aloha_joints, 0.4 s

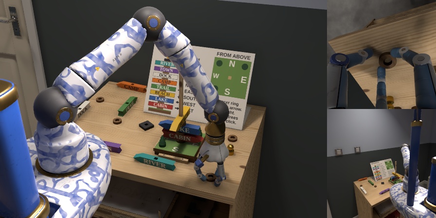R joints 31 55 -28 104 46 33 -134, 333 -364 775, 0 0 -100, 71 71 0, 39, tips 0 -26 147, 24 14 147, -24 14 147. Torso joints 558. Base. Camera -708 -616 1666, 80 32 -51, 37 -93 -2
[0.541, 0.965, -0.497, 1.815, 0.804, 0.576, -2.343, 0.27, 0.000, -0.026, 0.147, 0.024, 0.014, 0.147, -0.024, 0.014, 0.147, 0.558, 0.000, 0.000, 0.000]

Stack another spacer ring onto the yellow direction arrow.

[0.543, 0.965, -0.494, 1.816, 0.806, 0.571, -2.346, 0.11, 0.000, -0.019, 0.144, 0.012, 0.007, 0.142, -0.012, 0.008, 0.141, 0.558, 0.000, 0.000, 0.000]
